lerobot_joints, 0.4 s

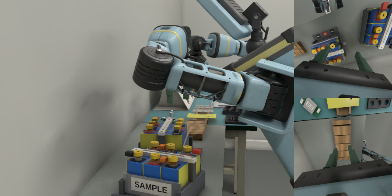R joints 153 72 -107 109 -77 98 108, 455 -398 201, 0 1 -100, -95 -32 0, 32. L joints 138 34 -77 121 112 -101 -110, 381 114 251, 1 0 -100, 36 93 0, 80. Torso joints 329. Base. Camera -34 1432 511, 37 -91 -18, -93 -37 -2
{"right_j1.pos": 152.6, "right_j2.pos": 71.6, "right_j3.pos": -107.3, "right_j4.pos": 109.1, "right_j5.pos": -76.9, "right_j6.pos": 97.8, "right_j7.pos": 108.2, "right_grip.pos": 29, "left_j1.pos": 137.9, "left_j2.pos": 33.8, "left_j3.pos": -76.7, "left_j4.pos": 121.1, "left_j5.pos": 112.2, "left_j6.pos": -101.5, "left_j7.pos": -109.9, "left_grip.pos": 72, "t1.pos": 328.9, "forward.pos": 0.0, "left.pos": 0.0, "turn_left.pos": 0.0}

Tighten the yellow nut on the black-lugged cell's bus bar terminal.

{"right_j1.pos": 152.6, "right_j2.pos": 71.6, "right_j3.pos": -107.3, "right_j4.pos": 109.1, "right_j5.pos": -76.9, "right_j6.pos": 97.8, "right_j7.pos": 108.2, "right_grip.pos": 29, "left_j1.pos": 138.4, "left_j2.pos": 34.5, "left_j3.pos": -76.0, "left_j4.pos": 122.5, "left_j5.pos": 113.9, "left_j6.pos": -101.6, "left_j7.pos": -107.3, "left_grip.pos": 72, "t1.pos": 328.8, "forward.pos": -0.1, "left.pos": 0.0, "turn_left.pos": 0.0}
